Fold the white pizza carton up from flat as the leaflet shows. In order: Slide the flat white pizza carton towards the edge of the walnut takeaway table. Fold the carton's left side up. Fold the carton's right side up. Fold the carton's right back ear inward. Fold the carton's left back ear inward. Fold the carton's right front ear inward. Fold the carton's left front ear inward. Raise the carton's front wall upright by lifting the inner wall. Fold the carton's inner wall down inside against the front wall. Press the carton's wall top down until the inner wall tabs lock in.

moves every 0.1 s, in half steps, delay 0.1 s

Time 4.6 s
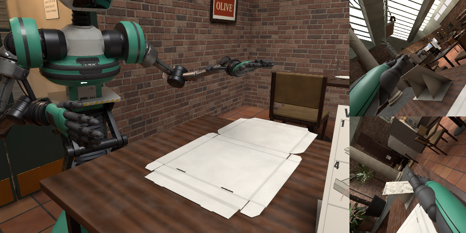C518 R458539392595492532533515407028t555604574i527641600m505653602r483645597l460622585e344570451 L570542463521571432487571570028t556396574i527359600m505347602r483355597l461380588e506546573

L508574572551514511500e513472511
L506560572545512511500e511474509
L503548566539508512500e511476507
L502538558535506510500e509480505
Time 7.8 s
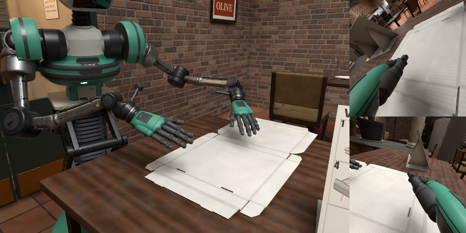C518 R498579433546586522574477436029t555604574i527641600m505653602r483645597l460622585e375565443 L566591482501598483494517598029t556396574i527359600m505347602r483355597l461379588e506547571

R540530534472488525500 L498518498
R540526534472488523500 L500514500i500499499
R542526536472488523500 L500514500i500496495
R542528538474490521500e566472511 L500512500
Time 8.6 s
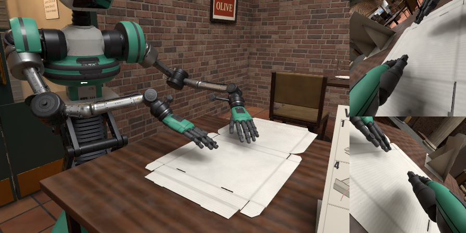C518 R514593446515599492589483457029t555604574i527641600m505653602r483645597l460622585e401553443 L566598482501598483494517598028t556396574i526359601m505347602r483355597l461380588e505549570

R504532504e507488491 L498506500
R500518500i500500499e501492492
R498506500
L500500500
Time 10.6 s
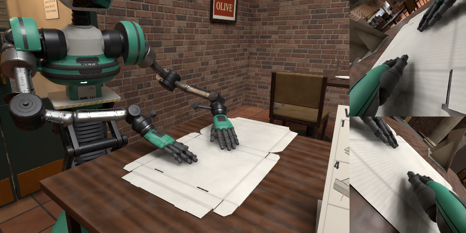C518 R497607450517598492588481457031t555604574i527644597m504655599r483645597l460622585e387554434 L548607482502598481493519598031t556396574i526357597m504345600r483355597l461380588e495553579

R402506504i500499498m500495506r500500499e417504479 L398506509i502501498r500501502
R400506505i500499499m500494507e418500481 L398506507i500500499m503506506
R402506506i500499502m500494507r500498502e420496484 L402504506i498499501m503505505
R408506506i499499503e422492488 L406504506m503504505r500501501
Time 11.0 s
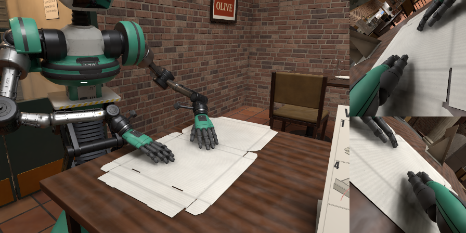C518 R475607451518598492588481457031t555604574i527643594m504656599r482646596l460622585e370555429 L526607484502598481493519598031t556396574i529356594m503345600r482355597l461379588e487552588

R418506505m500493508r500499502e431490493 L416504507i498501503r501501501
R426506504i499499503m500493508e437490495 L424506506m504505507
R436508505i500500501m500492509e447490498 L436504505
R448508503i500499502r501500500e458490498 L448504503m504506507
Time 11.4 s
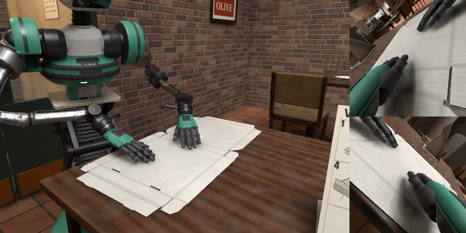C518 R459607452518598492588481457031t555604574i526644596m504655600r482646597l460622585e354553427 L510607485502598481493519598031t556396574i527356596m503345600r482355597l461379588e478552593

R462508502i500499501r501499501e472492499 L462504504
R476506501m500491509 L474502503m504505506
R486492501i500499501 L486490501m504506506
R492472501m500491510r500499501 L492470501
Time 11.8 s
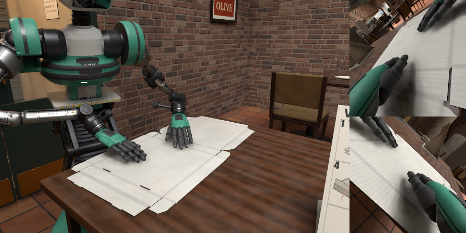C518 R453607452518598492588480457030t555604574i527644597m504654600r483645597l460622585e347552427 L504606485502598481493519598030t556396574i526356597m504346601r483355598l461379588e473553595

R496442500500500504500m500492508 L498440500m502506505r500500499
R500422500m500495505 L500422500m499500500
R500442500m500505495e508480483 L498442500m497496496l500501501
R500476500m500507493 Lm497495495l499498497
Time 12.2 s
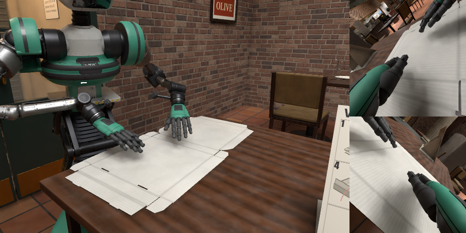C518 R452595452517598492588482457026t555604574i526643597m504645610r483644598l460622585e347549425 L503594485501598482494518598028t556396574i526357597m507351606r483356598l461379588e474551596

Rm500507493
L502500500
Ll500498497
Lt510507504i498505505m500507507r500501502l499497496
Lt522532520i494516515m499544523r501524518l500506505
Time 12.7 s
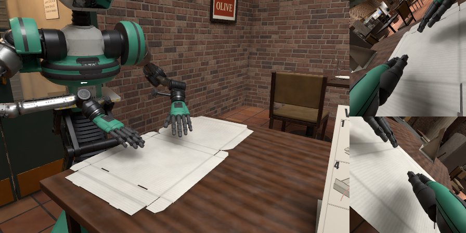C518 R452594452516598492589482457030t555604574i526643597m504654602r483644598l460622585e348548423 L503593485501599483494517598030t556396574i526357597m504347602r483356597l460380588e475550596

Lt514562538i491528522m500590509r504574518l506540517
Lt480585545i491529520m502595470r507598482l515573499
Lt442586530m503561450r506575454l517571466
Lt446558512i498512505r504530453l505540457
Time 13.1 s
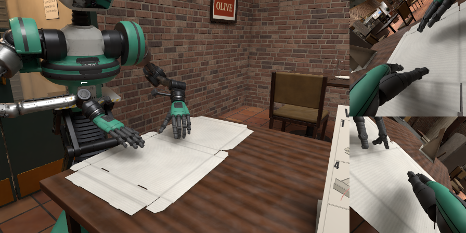C518 R452594452516598492589482457030t555604574i526643597m504654602r483644598l460622585e348548423 L503593485501599483494517598029t572453611i517382618m504436612r486430614l473422605e475550596

Lt471529499l504509474
Lt486517495m500501496r500500492l504500493
Lt492511496l502499496
L500504502500500500500t488508496
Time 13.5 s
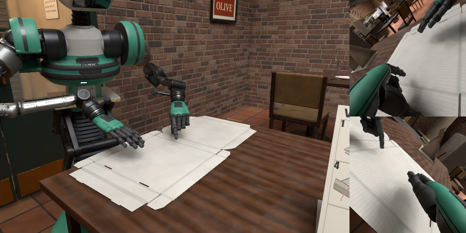C518 R452594452516598492588482457030t555604574i526643597m504654602r483644598l460622585e348548423 L503593485501599483494517598070t522510624i515394623m506456575r490460567l477462564e475550596

Rt507495502i499497503m500496504 Ll501499497
Rt522473517i495487513m499467521r500485512l500496505
Rt518444535i491476520m499416515r503440522l504467519 Lt496499500
Rt489418546i491468522m501400475r506405495l514429507 Lt501497502
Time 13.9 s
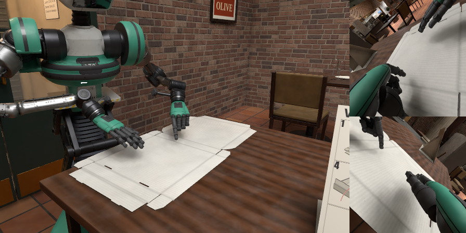C518 R452594452516598492589482457030t564597578i525639602m504645610r483641601l460622586e348548423 L503593486501599483494517598077t510518620i515394623m506456574r490460566l479461560e475550596

Rt443410534i494476514m503429452r507417455l518425474 Lt503495503
Rt444436516i497485507m502474458r504457449l510453460 Lt504495503
Rt465467501i499495502m501496484l506486470 Lt505495502
Rt481478495m500499495r500500492l503499488 Lt504495502
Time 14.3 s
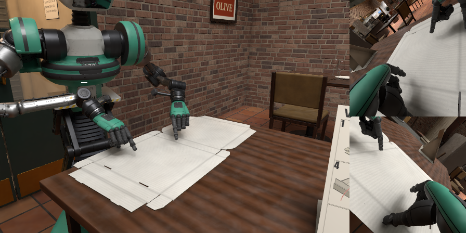C518 R452592453517598493588482457057t536504626i516607623m506544579r490541575l475539573e348547423 L503593486501599483494517598075t512515622i515394623m506456574r490460566l479461560e475550597

Rt486487495r500500497l502500495 Lt505496502
Rt484489495l502501497 Lt504496502
Rt487494496
Rt491498498l500500499
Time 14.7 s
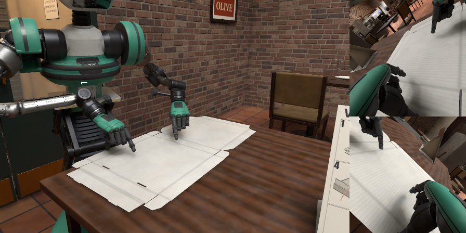C518 R452593452516599493588483457077t514483621i515606624m506543574r490540566l479539561e348547423 L503593486501599483494517598072t516513623i515394623m506456574r490460566l479461560e475550596

Rt497501500
Rt500503502 Lt501497501
Rt502505502
Rt504506503
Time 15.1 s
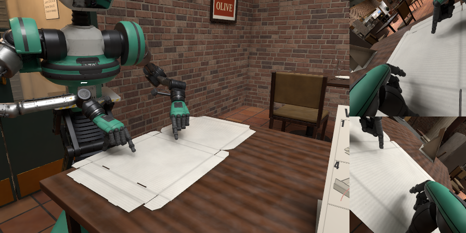C518 R452594452516598492588483457079t507480619i515606624m506543574r490540566l479539560e348548423 L503593486501599483494517598072t516512623i515394623m506456574r490460566l479461560e475550596

Rt505506503
Rt506506503 Lt501497501
Rt507507503
Rt508508503
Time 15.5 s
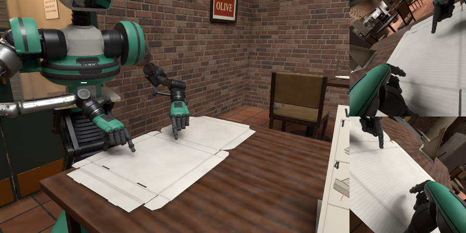C518 R452593452515599492589483457076t510484621i515606624m506543574r490540566l479539560e348547423 L503593486501599483494517598072t516512623i515394623m506456574r490460566l479461560e475550596

Rt508508503 Lt500497501
hold
Rt507507503
Rt507507503
Rt507508503
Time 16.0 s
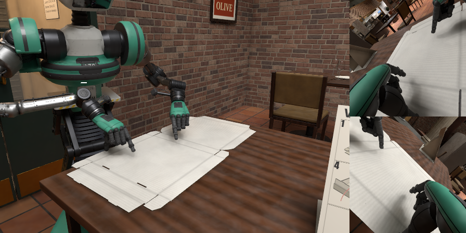C518 R452593452515599492589483457074t513486622i515606624m506543574r490540566l479539560e348547423 L503593486501599483494517598072t515512623i515394623m506456574r490460566l479461560e475550596

hold
hold
Rt506507502
hold
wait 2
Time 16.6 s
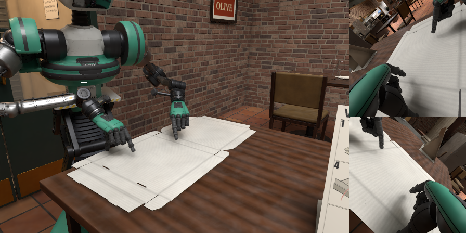C518 R451593452515599493589483457072t515488623i515606624m506543574r490540566l479539560e348547423 L503593486501599483494517598072t515512623i515394623m506456574r490460566l479461560e475550596

Rt505506502
hold
R504496502t501512502i500495502 L506484497496504500500t500493501i500512502
R506480501t500516501i500489502 L514452495492514503500t500488501
R512460501500496498500t499514499i500489501 L515422486486522503500t500489500i500510501
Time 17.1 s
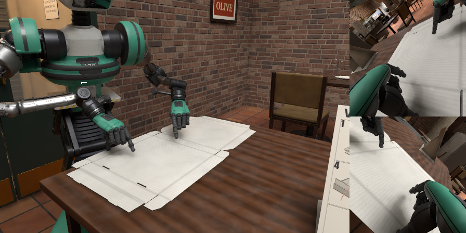C518 R452592452515599493589483457063t517495625i515603625m506543574r490540566l479539560e348547423 L504591485500598482496518598064t515507624i515401625m506456574r490460566l479461560e476550597

R520442502498486500500t498509494i500489498 L508406479485526506500t500495500i500506500
R529434511498478502500t499508489i500489491 L486412463483530506500i500502500
R536436532496472504500t499503493i500488485 L458434444483532506500t500493501i500507501m500500499r500500499l500500499
R534450557496470504500t500502494i500496493e563484485 L448460425483532506500t500497500i500501500m500500501r500500499l500501500
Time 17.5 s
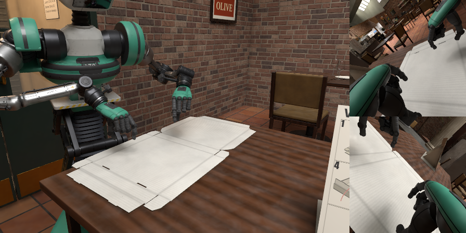C518 R456581454515599493593484467040t515510617i515585620m506543574r490540566l479539560e352544420 L503573479493596472514529595052t515500624i515408625m506456574r490460566l479461560e485546595

R527470580496468504500t500503494i500498495 L456476410481532506500r500499500l500501500
R516494591498470504500t500506496i500498501r500500499 L467488399481532506500m500500501r500500501l500500501
R506510594498470504500t500502496i500498497r499500500 L473498394479532506500
R495528583498470504500t500502500i500499500r499500500 L473512398479532506500
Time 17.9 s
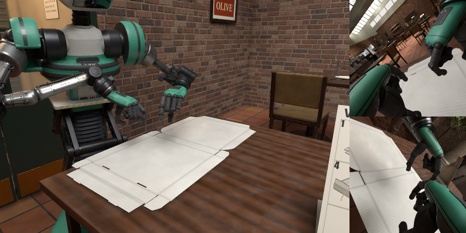C518 R461576470513599494598486489033t515514611i515580613m506543574r490540566l479539560e365543419 L494568460481591463534541585049t515497624i515410625m506456575r490460566l478461560e500547581

R486546562496470504500t500504499i500496499m500500498r500500498l500501498 L472532406479534506500
R486558538498476504500t500500501i499500500m501500500r501500500l501500500e496508504 L477548430483528506500l501500499
R492556519498482502500t500502500i500498499m500500499r501500499l501500499 L484558463488518503500
R499548506500490500500t500503500i500497499m500500497r500500497l501500497 L493558491494508503500
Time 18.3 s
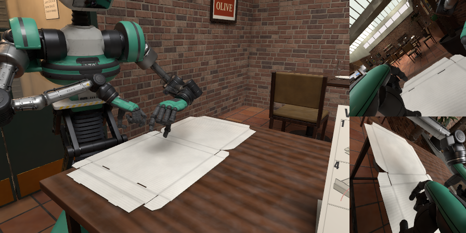C518 R459586482511599494599489508030t515516611i515578612m506543573r490540565l479539559e369546422 L489575443469585457548553570049t515497624i515410625m506456575r490460566l479461560e501557560

R500538502t500503499i501497499l501500497 L498548502
R500526500500498500500t500497499i500503499m500500502r500500502l500500502 L500530502
Rr500501503l500500503 L500514500
Rr500501503
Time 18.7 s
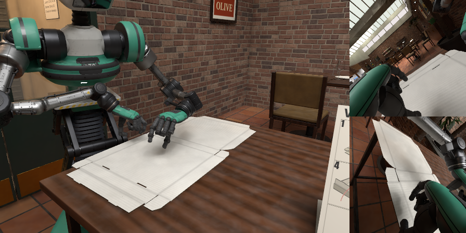C518 R459593482512599494599489512029t515516610i516578611m506543572r490540564l479539558e368548423 L488584443467584457549554568049t515497624i515410625m506456575r490460566l479461559e498561558

Rr500500501
hold
R503508506500502500500 L500510504500502500500
R506524517500506500500 L501530510500504500500
R510534517500506500500 L499542510500506500500
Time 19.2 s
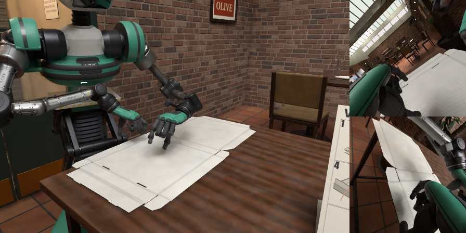C518 R459594483511599494599489511033t515514610i515580611m506544574r490540566l479539559e368549423 L488585443467584457550554568049t515497624i515410625m506456575r490460566l479461559e497561558

R511530507 L501538506
R513520493 L498528502
R520510482 L494532501500500500500t499504500
R522498480502500498500 L492534501t499507500
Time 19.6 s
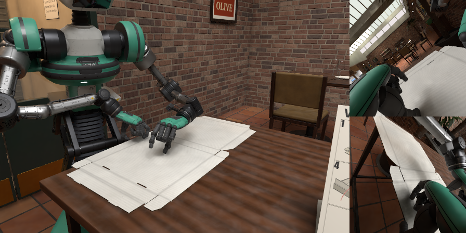C518 R462599484512599494599489509032t515514610i516578609m506544574r490540566l479539559e369552426 L489590445467584458552554567043t515491624i515410625m506456575r490460566l479461559e496562558

R514484484501502494500i499503501 L490538499t500509500
R509476487501500488500e489492491 L490538497t502511500
R505476489501500486500t496502499 Lt502514500
R505480489501500488500t495503498 L489536495t503516500
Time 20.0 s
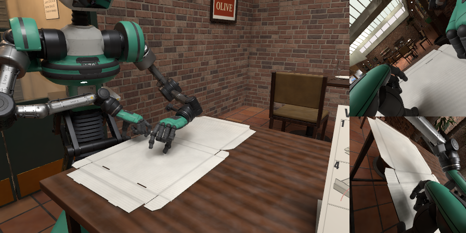C518 R464596483517598494598483509037t519511611i515581610m506544574r490540566l479539559e369551425 L489590446468585458552553567040t513488623i515410625m506456575r490460566l479461559e496562559

R505486491t494504498i500499500 Lt504518500
Rt493504498 Lt504520500
Rt492505497 Lt505521500
Lt505523499
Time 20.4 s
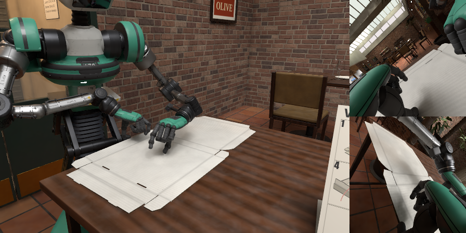C518 R464595483521598495598479508036t519511610i515580610m506544574r490540566l479539559e366551425 L488590446469585458553552567041t513489624i515410625m506456575r490460566l479461559e496562559

R511488487501498492500t492506497 L490538497t506524498
R516476480501498476500t492506497 L486542497t507525497
R521466474501500472500t492507496 L484544500499500506500t507526497
R527466469500500478500 L484544502t509526497
